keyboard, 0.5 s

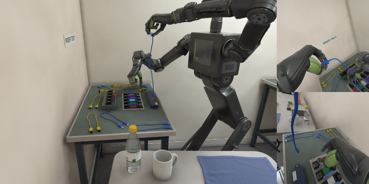R 0 392 1156, 28 93 -23, -64 0 -77, 15, tips 15 25 124, 15 68 126, 6 44 74, -10 40 66, -21 39 59. L 68 52 1020, -47 80 37, 84 53 -10, 12, tips 14 -32 124, 23 -59 125, 6 -60 125, -10 -43 56, -22 -42 51. Base. Camera 553, 0 35 94, 100 1 0

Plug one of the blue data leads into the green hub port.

R> x1 L> x12
